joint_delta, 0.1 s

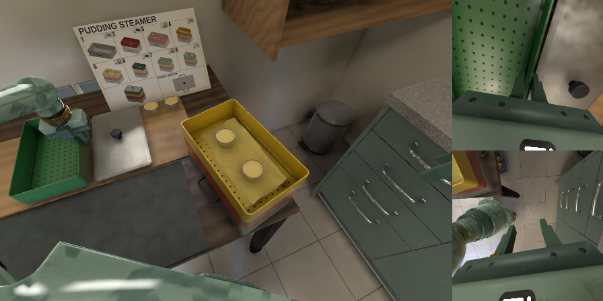R joints 78 76 -61 126 129 -112 41, 398 -317 1040, 12 13 -98, 70 -71 -1, 50. L joints 54 70 -66 71 104 -81 57, 441 564 812, 2 2 -100, 56 -83 0, 14. Torso joints 327. Base. Head 12 55. Camera 141 15 1352, 56 12 -82, 21 -98 0

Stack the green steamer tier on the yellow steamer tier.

L501500500499501498500494 E501500
